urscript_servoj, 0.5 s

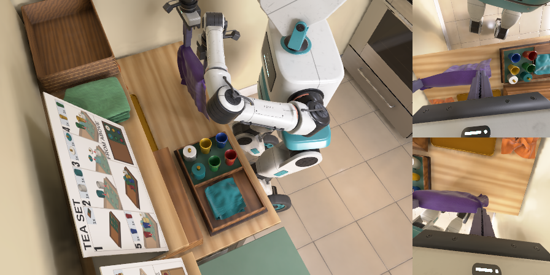R joints 118 50 -97 108 110 -96 38, 423 -217 259, 5 2 -100, 34 -94 0, 2. L joints 114 8 -87 99 -68 93 112, 355 -31 257, 5 2 -100, -34 94 0, 2. Torso joints 283. Base. Camera 437 776 1230, -5 -49 -87, -100 7 3
servoj([2.0671, 0.8703, -1.6993, 1.8863, 1.9217, -1.6678, 0.6708]) # right
rq_move(251) # right
servoj([1.9941, 0.1368, -1.5222, 1.7192, -1.1917, 1.6295, 1.9485]) # left
rq_move(250) # left
set_torso([0.283])
set_base([0.000, 0.000, 0.0000])

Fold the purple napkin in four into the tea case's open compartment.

servoj([2.0430, 0.8575, -1.7081, 1.8729, 1.8983, -1.6463, 0.6644]) # right
rq_move(255) # right
servoj([1.9755, 0.1467, -1.5391, 1.7195, -1.2139, 1.6170, 1.9331]) # left
rq_move(244) # left
set_base([0.000, 0.000, -0.0002])
